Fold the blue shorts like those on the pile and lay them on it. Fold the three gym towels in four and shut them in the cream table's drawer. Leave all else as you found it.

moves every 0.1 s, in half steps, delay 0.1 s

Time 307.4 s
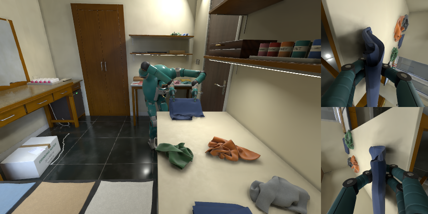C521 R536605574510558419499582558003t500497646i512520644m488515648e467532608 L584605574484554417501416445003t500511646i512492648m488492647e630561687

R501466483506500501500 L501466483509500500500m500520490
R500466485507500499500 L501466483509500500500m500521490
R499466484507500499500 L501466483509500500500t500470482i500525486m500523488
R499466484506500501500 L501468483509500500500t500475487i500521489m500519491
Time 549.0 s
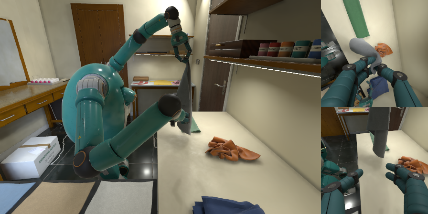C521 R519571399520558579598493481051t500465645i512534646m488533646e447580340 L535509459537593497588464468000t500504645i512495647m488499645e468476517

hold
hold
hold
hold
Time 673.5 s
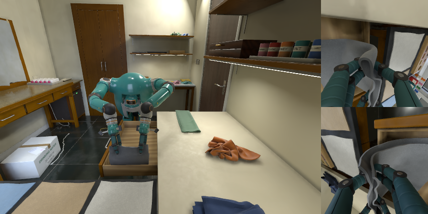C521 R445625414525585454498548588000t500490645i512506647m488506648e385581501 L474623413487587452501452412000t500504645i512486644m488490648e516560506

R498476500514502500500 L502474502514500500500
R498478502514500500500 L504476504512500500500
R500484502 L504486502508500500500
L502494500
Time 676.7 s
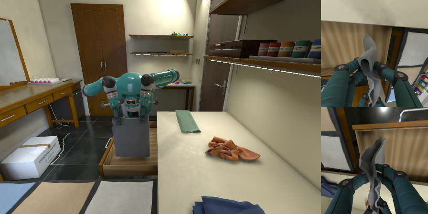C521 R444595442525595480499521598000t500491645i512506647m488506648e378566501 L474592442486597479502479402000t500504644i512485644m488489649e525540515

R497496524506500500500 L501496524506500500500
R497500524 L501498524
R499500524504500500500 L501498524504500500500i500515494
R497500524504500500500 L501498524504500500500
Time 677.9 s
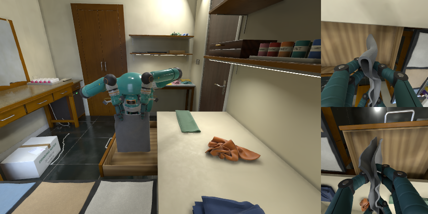C521 R444594453525596487498514599000t500491645i512506647m488506648e373568501 L474592453486598486501486401000t500504644i512485645m488489649e531537519

hold
hold
hold
hold
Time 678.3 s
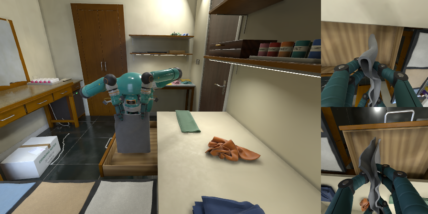C521 R444594453525596487498514599000t500491645i512506647m488506648e373568501 L474592453486598486501486401000t500504644i512485645m488489649e531537519

hold
hold
hold
hold
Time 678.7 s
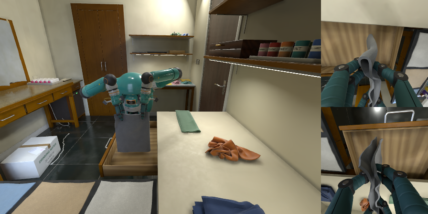C521 R444594453525596487498514599000t500491645i512506647m488506648e373568501 L474592453486598486501486401000t500504644i512485645m488489649e531537519

hold
hold
hold
hold
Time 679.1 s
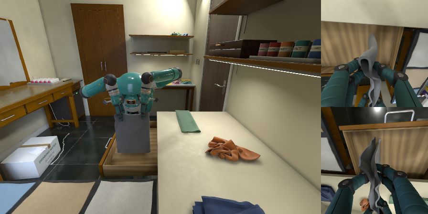C521 R444594453525596487498514599000t500491645i512506647m488506648e373568501 L474592453486598486501486401000t500504644i512485645m488489649e530537519

hold
hold
hold
hold
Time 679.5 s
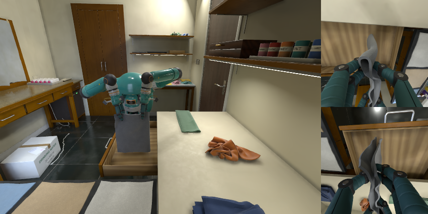C521 R444594453525596487498514599000t500491645i512506647m488506648e373568501 L474592453486598486501486401000t500504644i512485645m488489649e530537519

hold
hold
hold
hold
hold
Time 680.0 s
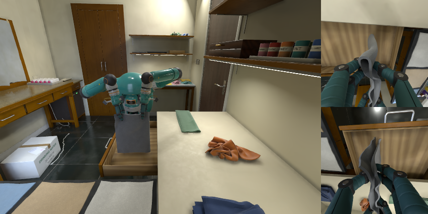C521 R444594453525596487498514599000t500491645i512506647m488506648e373568501 L474592453486598486501486401000t500504644i512485645m488489649e530537519

R500508492 L502508494
R500518486 L502516486
R500522484 L503520482
R499520482 L503520482
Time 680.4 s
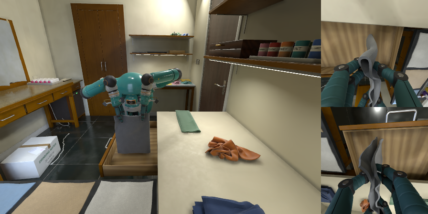C521 R444597451525596487498514599000t500491645i512506647m488506648e374569501 L474594451486598486501486401000t500504644i512485645m488489649e530538518

R499516482 L501516480
R499514480 L501514480
R499512478 L503512478
R501512478 L503512478
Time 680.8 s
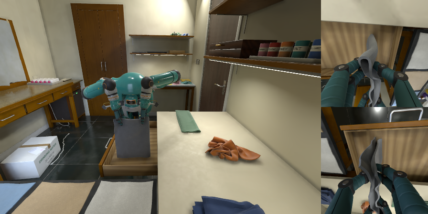C521 R444600447525596487498514599000t500491645i512506647m488506648e376570501 L474598447486598486502486401000t500504644i512485645m488489649e528541515

R501512480 L503512478
R499512480 L503512478
R499512480 L503512480
R499512482498500500500 L503512482
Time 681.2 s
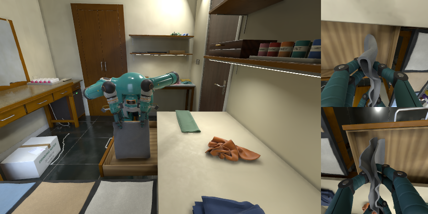C521 R444603442525596487498514599000t500491645i512506647m488506648e379570500 L474600443486598486501486401000t500504644i512485645m488489649e525544513

R499512482 L503512482498500500500
R499512482 L503512482
R500512484498500500500 L503512482496500500500
R501514482496502500500 L503514482
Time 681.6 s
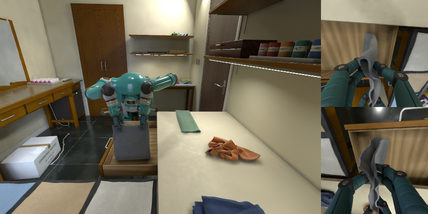C521 R444606439525596487498514599000t500491645i512506647m488506648e381570501 L474603439486598485501485401000t500504644i512485645m488489649e522546511

R499522478496502502500 L503520478496500498500
R499528474496500500500 L503528474e484514494
R499530474494500500500 L503532472496498500500e484512494
R499532474 L503532472494500500500e488516494
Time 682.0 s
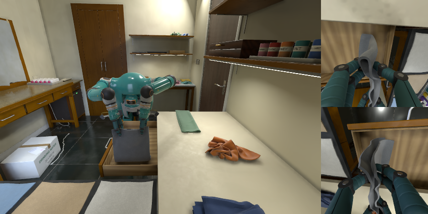C521 R444610435525596484498517599000t500491645i512506647m488506648e384572501 L474607435486598483501483401000t500504644i512485645m488489649e519549509

R499530474494500500500 L503530474494500500500
R501530476494500500500 L503530478494500500500
R499530476494500500500 L503528478494500500500
R499530478 L503528478494500500500
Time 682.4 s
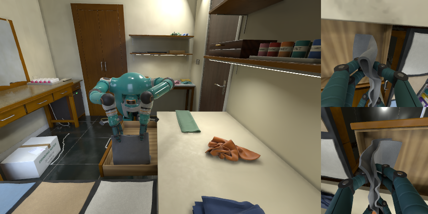C521 R444617428525595480498521598000t500491645i512506647m488506648e387574501 L474615429486597479501479402000t500504644i512485645m488489649e516553508

R499530478496502500500 L503530478
R499528478494502500500 L503528478494500500500
R499526482494500502500 L503524482
R498522484494500502500 L502520486494500498500
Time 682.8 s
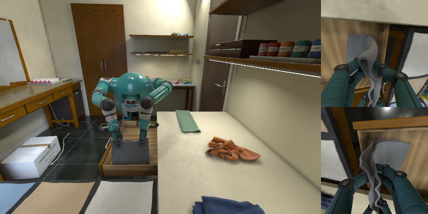C521 R444624424525594477499524597000t500491645i512506647m488506648e392575502 L474621424486596476501476403000t500504644i512485645m488489649e514558506

R498518484494500500500 L502520486494498498500
R498520486496500500500 L502520488494500500500
R498520486496502500500 L502518486494500500500
R500516488494502500500 L504516488
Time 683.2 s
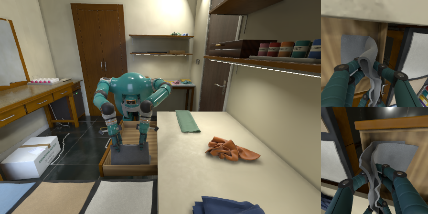C521 R444628421525593474498527596000t500491645i512506647m488506648e395577502 L474625421486595472501472404000t500504644i512485644m488489649e512561505

R498510492 L502510492496500500500
L502504496
hold
hold
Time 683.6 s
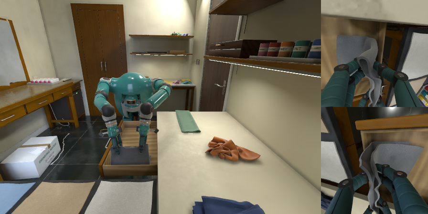C521 R444630420525593472499529596000t500491645i512506647m488506648e396578503 L474627420486595471501470404000t500504645i512485644m488489649e512563505

hold
R500480510502500500500 L502478510504500500500
R499460522506500500500 L503458522506500500500
R495450528508500500500 L501448528506498500500e518456511
R497450528508500500500 L501450528508498500500
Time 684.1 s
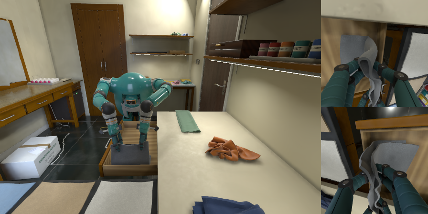C521 R444626422525593474498527596000t500491645i512506647m488506648e393577502 L474623422486595473501473404000t500504644i512485644m488489649e514560506

R497450524506500500500e478472493 L501450524508500500500
R499450522506500500500e486470496 L501450520506500500500
R497452520508500500500 L501450518506500500500
R497452518508500500500 L501452518506500500500
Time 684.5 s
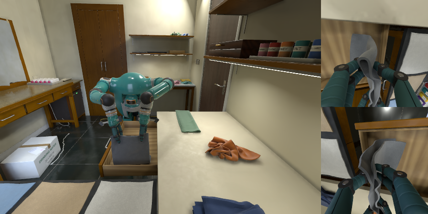C521 R444617427525594478498524597000t500491645i512506647m488506648e388572501 L474614427486596477502477403000t500504644i512485645m488489649e516553508

R497452518506502500500 L501452518506500500500
R499452518506502500500 L501452520508500500500
R497458518506500500500 L501458520508500500500
R497466520508500500500 L501464518506500500500
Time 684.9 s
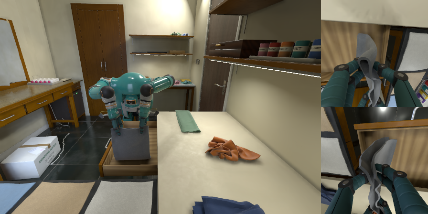C521 R444605431525595483499518598000t500491645i512506647m488506648e388567501 L474603432486597482501482402000t500504644i512485645m488489649e517548509

R499468518508500500500 L502468516506498500500
R499468518506500500500 L501466518506498498500
R499468520506500500500 L501466520506500498500
R497470520506500500500 L499468518506500500500
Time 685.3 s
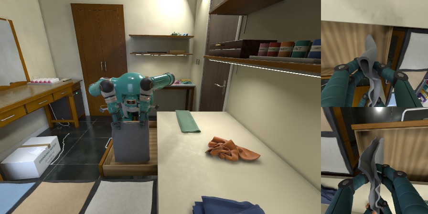C521 R444599435525596487498513599000t500491645i512506647m488506648e388564501 L474596436486598486502487401000t500504644i512485645m488489649e517545510

R497480518506500500500 L501480518506500500500
R497492518506500500500 L501494520506500500500e506488506
R497498518506500500500 L501500518506500500500
R497500520 L501498518
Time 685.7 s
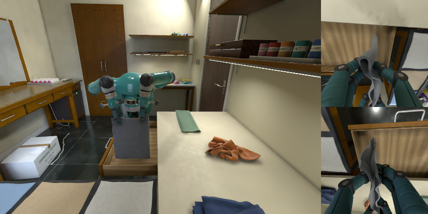C521 R444594439525596491498510599000t500491645i512506647m488506648e387562501 L474592440486599490502490400000t500504644i512485645m488489649e518542511

R499500518504502500500 L501498520504500500500
R499502518506502500500 L501498520506500500500
R497500518 L501500518
R498502516504500500500 L502502516
